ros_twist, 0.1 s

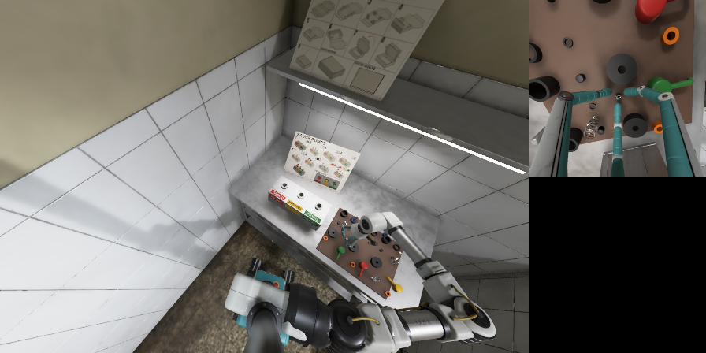R 429 -365 27, 0 0 -100, -44 90 0, 27, tips 0 -20 199, 17 10 200, -18 10 200. Base. Camera 47 10 1094, 51 17 -84, 31 -95 -1

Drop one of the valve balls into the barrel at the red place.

twist: {linear: {x: 0.001, y: 0.001, z: -0.007}, angular: {x: 0.00, y: 0.00, z: 0.00}}
gripper: {position: 0.028}
thumb: {thumb_x: 0.000, thumb_y: 0.000, thumb_z: 0.000}
index: {index_x: 0.000, index_y: 0.000, index_z: 0.000}
middle: {middle_x: 0.000, middle_y: 0.000, middle_z: 0.000}
cmd_vel: {linear: {x: 0.000, y: 0.000}, angular: {z: 0.00}}
